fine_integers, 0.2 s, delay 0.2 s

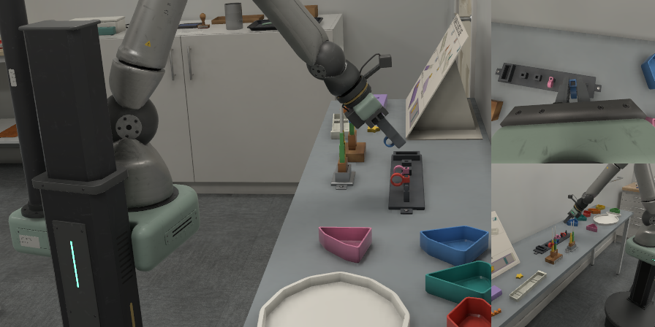R 305 -466 129, 27 -57 -78, -90 -45 1, 13. Base. Camera -1138 -810 582, 86 41 -31, 41 -91 -7
30488,-46598,12912,22682,-13982,7929,1278,0,0,0

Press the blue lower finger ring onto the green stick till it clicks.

33260,-43761,17569,25402,-10895,8348,0,7,8,1
